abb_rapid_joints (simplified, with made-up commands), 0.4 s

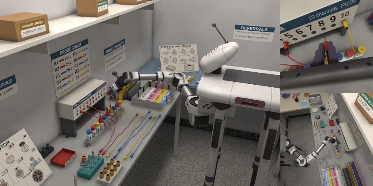R joints 59 107 -83 95 -108 64 53, 912 -105 1078, 72 -10 -68, -14 -99 0, 11. Torso joints 598. Base. Camera 18 1495 1934, 34 -84 -43, -93 -38 0
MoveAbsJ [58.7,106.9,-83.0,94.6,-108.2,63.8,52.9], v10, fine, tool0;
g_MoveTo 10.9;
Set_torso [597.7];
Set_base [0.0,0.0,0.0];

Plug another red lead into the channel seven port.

MoveAbsJ [52.8,102.3,-86.1,88.8,-109.3,58.0,45.5], v200, fine, tool0;
g_MoveTo 0.0;
